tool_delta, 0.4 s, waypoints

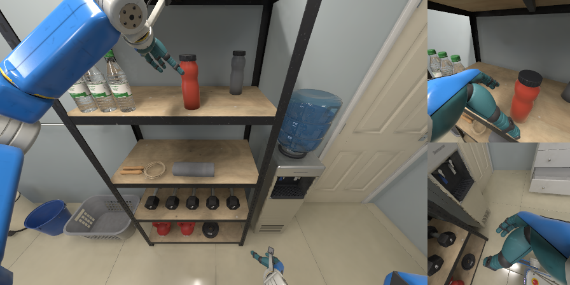R 202 747 208, -37 67 65, 87 50 -1, 63, tips 15 8 125, 21 85 125, 4 86 125. L -142 80 518, 46 74 49, 72 1 -70, 96, tips 15 13 123, 21 -102 126, 4 -107 125. Base. Head 0 36. Camera 1517, 0 59 81, 100 0 0

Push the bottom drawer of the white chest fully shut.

R500500500500500500501t500500500i500500500m500500500 L434560484499499500500t500501500i500496498m500500500
